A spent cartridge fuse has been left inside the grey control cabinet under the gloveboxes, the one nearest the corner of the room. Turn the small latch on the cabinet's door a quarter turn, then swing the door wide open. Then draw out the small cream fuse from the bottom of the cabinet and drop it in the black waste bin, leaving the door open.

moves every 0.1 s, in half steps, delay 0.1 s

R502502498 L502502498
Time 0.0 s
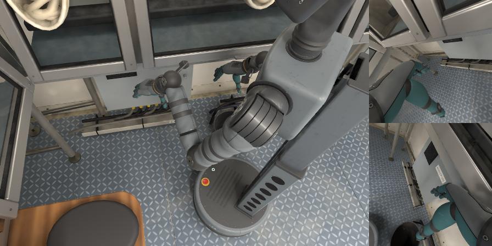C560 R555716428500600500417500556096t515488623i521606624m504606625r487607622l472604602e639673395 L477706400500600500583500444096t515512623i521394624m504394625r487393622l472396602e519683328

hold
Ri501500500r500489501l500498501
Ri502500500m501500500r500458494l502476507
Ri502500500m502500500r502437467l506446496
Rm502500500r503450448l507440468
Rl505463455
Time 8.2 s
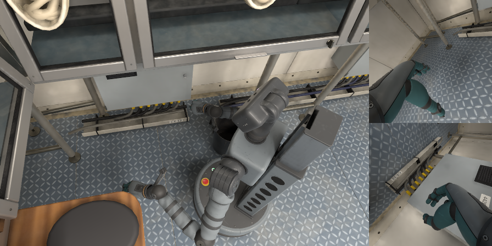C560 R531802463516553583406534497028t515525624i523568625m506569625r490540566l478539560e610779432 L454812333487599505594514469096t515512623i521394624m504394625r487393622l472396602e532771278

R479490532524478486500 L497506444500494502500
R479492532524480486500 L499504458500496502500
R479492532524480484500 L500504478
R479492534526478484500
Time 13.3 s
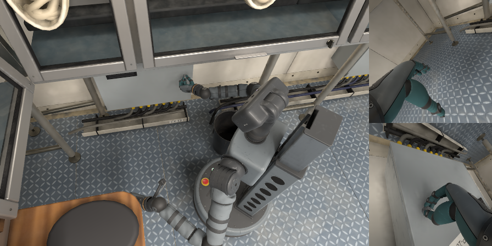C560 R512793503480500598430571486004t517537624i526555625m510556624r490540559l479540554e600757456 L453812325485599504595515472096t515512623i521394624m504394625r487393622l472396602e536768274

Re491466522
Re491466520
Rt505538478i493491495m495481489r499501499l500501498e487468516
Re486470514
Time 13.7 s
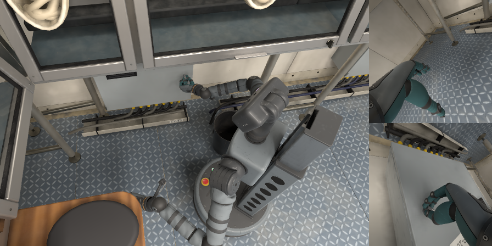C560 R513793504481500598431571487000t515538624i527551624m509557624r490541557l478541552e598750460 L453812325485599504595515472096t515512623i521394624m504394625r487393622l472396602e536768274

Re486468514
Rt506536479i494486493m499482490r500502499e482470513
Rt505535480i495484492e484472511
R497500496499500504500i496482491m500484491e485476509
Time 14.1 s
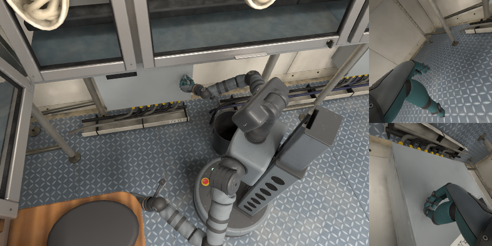C560 R513793504481500598431571487000t517540623i525555625m505555624r490543556l478541551e595744462 L453812325485599504595515472096t515512623i521394624m504394625r487393622l472396602e536768274

R497500496496500515500e499488504
R498502498495498529500
R498502498491498544500t502535480i494484493m499484491
R497502496487500559500
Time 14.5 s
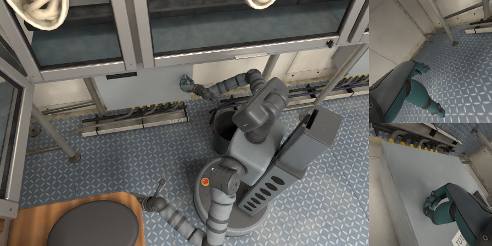C560 R513793504481500598415550483000t518540623i525555625m506555624r490543556l478541551e597745462 L453813325485599504595515472096t515512623i521394624m504394625r487393622l472396602e536768274

R497502496485502571500
R498502498485500580500i495482491
R498502498484500584500e496542478
R498498498484500586500
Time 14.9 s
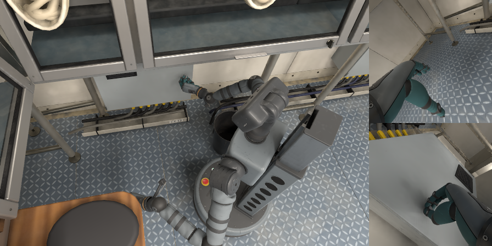C560 R512794503480501598402491480000t518541623i518556625m505556624r490543556l478541551e599754458 L453812325485599504595515472096t515512623i521394624m504394625r487393622l472396602e536768274

R500494500484502586500t502534481i501479490
R502492500485502582500 L502502498
R502492500488502573500
R500492500488502563500t502533481i497489495m499480489
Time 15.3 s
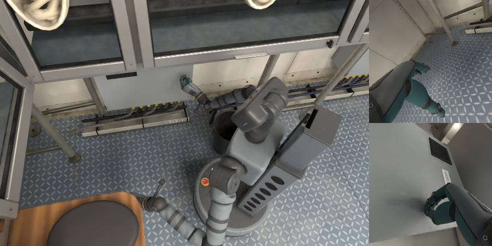C560 R512795503480501598419443484000t515541623i523548622m506558625r490543556l478541551e592764451 L453813325485599504595515471096t515512623i521394624m504394625r487393622l472396602e536768274

R502492500492502550500i497494498m498478488 L500502500
R504490497495504533500
R504490489499506518500
R506490477501508508500t506534481i499495497m497476486
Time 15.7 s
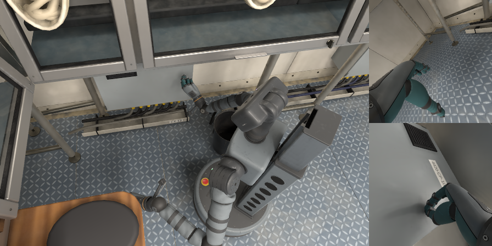C560 R512795501481500598436424488000t513540623i522547622m508559626r490543556l478541551e586769446 L453813325485599504595515472096t515512623i521394624m504394625r487393622l472396602e536768274

R508490464501512504500
R507490454500514502500
R507490444502516502500i499497499e499508492
R505490434502518502500
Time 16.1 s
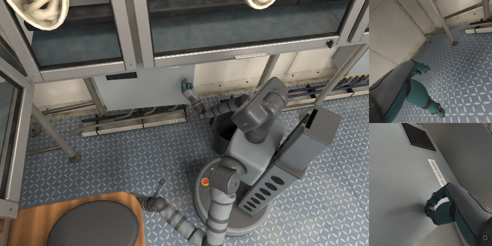C560 R512795491488501599435424493000t513540623i522547622m507559625r490543556l478541551e587771443 L453813325485599504595515472096t515512623i521394624m504394625r487393622l472396602e536768274

R502490425500522502500
R501490419500522502500
R498490413502522502500i500497498m497475485
R494490414503524504500
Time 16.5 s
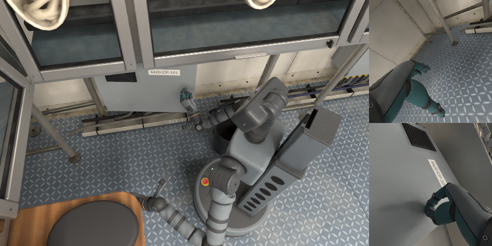C560 R512795470504501600435424503000t513540623i522547622m507559625r490543556l478541551e583776435 L453813325485599504595515472096t515512623i521394624m504394625r487393622l472396602e536768274

R490490415503524504500
R486490417502522502500t507535481i499499500
R485492423500520502500
R485490434500518502500
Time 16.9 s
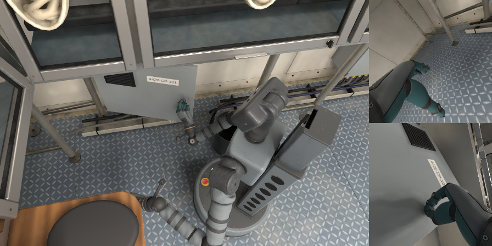C560 R509795453518500598436424512000t513540623i522547623m507559625r490543556l478541551e573780422 L453813325485599504595515472096t515512623i521394624m504394625r487393622l472396602e536768274

R487490445500516502500
R491490457503514504500t507535480m497475484
R494490466503512504500
R496490476t504523490i499494496m498487494
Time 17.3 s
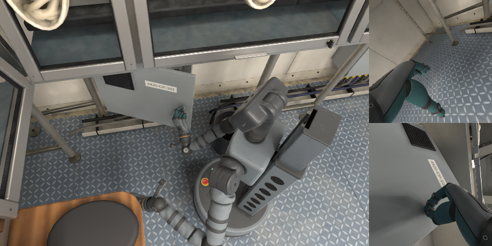C560 R506795444525500597437424517000t513540623i522547623m507559625r490543556l478541551e565780411 L453813325486599504595515472096t515512623i521394624m504394625r487393622l472396602e536768274

Rt501504499i500499500m500497500
Rt500499500i500501500m501500500
R504492501t500499500i500502501m501501500
Rt500499499i500503500m500502499
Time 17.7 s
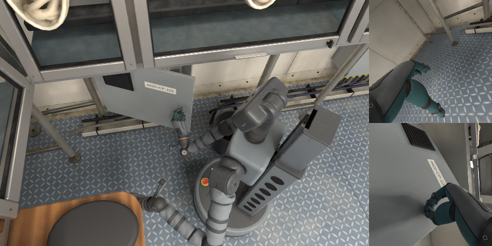C560 R506794443526500597437424517002t514537624i523547623m508561626r490543556l478541551e564780410 L453813325485599504595515472096t515512623i521394624m504394625r487393622l472396602e536768274

Rt500498499i500504500m500502499
Rt500492500i501512502m499507500r500498502l500499502
Rt501492501i502517503m499507500r500499504l500499503
Rt501495501i502521503m499507500r500497504l500500505
Ri501522504m499500500r500499505l500500504
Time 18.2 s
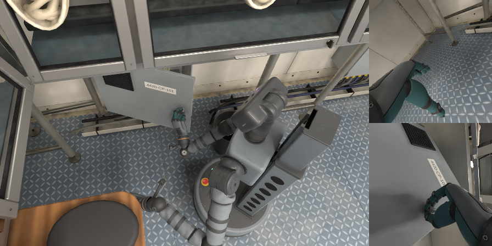C560 R506795443526500597437424517015t514530624i523553622m507568625r490542559l478540553e564780410 L453813325486599504595515472096t515512623i521394624m504394625r487393622l472396602e536768274

Ri500519503m500496500r500500504
Ri499501501r500500504l500500502
Ri500493500r500500502
R500502502i500492500r500500502
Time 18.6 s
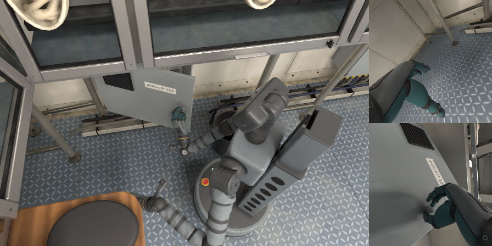C560 R507793443527500596438423517023t515530624i524571626m507565625r490541564l478541557e564779410 L453813325485599504595515472096t515512623i521394624m504394625r487393622l472396602e536768274

Rr500500502l501500501
R501502496
R503500481498498500500
R509498468496492503500l500499501
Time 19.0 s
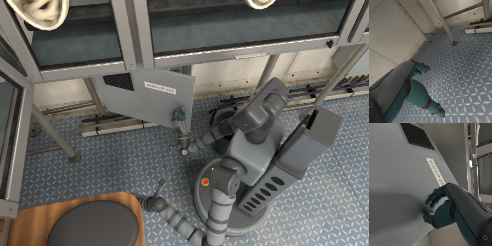C560 R507793441526500597438423517020t515529624i524565626m507565625r490540566l478541558e565780410 L453813325486599504595515472096t515512623i521394624m504394625r487393622l472396602e536768274

R524496460493484507500
R540496461489478510500e571528515
R559494476488472512500e601530520
R572494492488470514500l501499501e616522529
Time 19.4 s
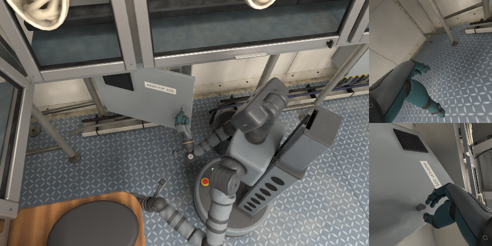C560 R512792434513508599440421514020t515530624i524565626m507565625r490540566l478540559e580785413 L453813325485599504595515472096t515512623i521394624m504394625r487393622l472396602e536768274

R575494502488468514500e621510531
R569494513488468514500e617496533
R562492530488468514500e605478547
R553492552488468514500
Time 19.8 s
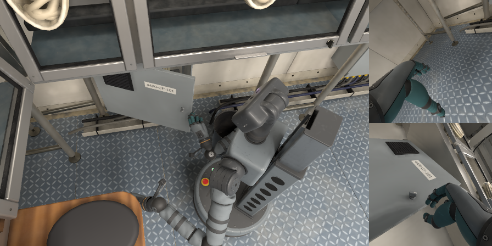C560 R527791435487518598446416508020t515530624i524565626m507565625r490540566l479539560e605784421 L453813325485599504595515472096t515512623i521394624m504394625r487393622l472396602e536768274

R542494572488468514500
R534496584486468514500
R529496586486468514500
R515496581486468514500
